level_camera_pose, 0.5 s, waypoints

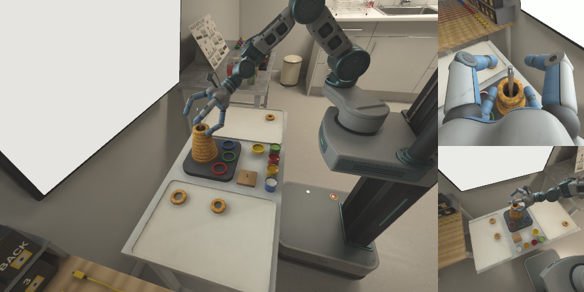R -107 429 613, -70 47 -54, -17 63 76, 85, tips 0 -48 157, 49 0 157, 0 56 158, -58 0 158. Base. Camera 632, -4 67 74, 100 6 0
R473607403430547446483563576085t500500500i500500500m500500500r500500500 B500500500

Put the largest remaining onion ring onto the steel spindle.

R473607403430547446483563576099t500488501i511500501m500504500r498500500
